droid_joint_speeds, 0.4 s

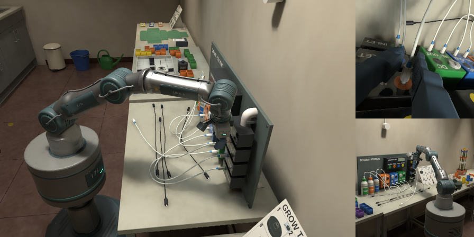R joints 4 52 38 17 93 -28, 742 18 231, -3 30 -95, -40 87 29, 18. Torso joints 85. Base. Camera 821 -759 849, -24 79 -56, 96 30 1

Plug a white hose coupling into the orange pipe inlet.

[0.03, -0.17, 0.37, 0.06, -0.26, -0.14, 0.80, 0.000, 0.000, 0.000, 0.000]
